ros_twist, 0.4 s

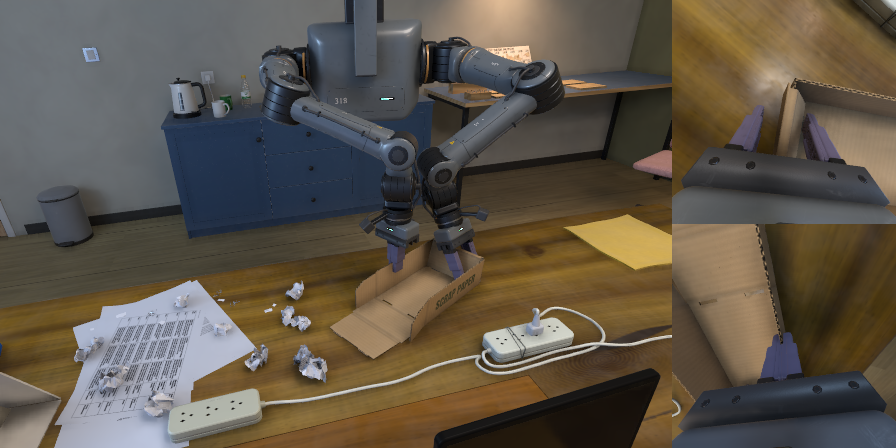R 478 51 61, 2 -1 -100, -73 -68 0, 2. L 455 232 25, 34 31 -89, 69 -73 1, 55. Base. Camera 1355 -56 624, -89 -3 -45, -2 100 -4

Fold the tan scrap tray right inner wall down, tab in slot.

right_twist: {linear: {x: 0.000, y: 0.000, z: 0.000}, angular: {x: 0.00, y: 0.00, z: 0.00}}
right_gripper: {position: 0.000}
left_twist: {linear: {x: 0.000, y: 0.004, z: 0.029}, angular: {x: 0.04, y: 0.02, z: 0.01}}
left_gripper: {position: 0.013}
cmd_vel: {linear: {x: 0.000, y: 0.000}, angular: {z: 0.000}}
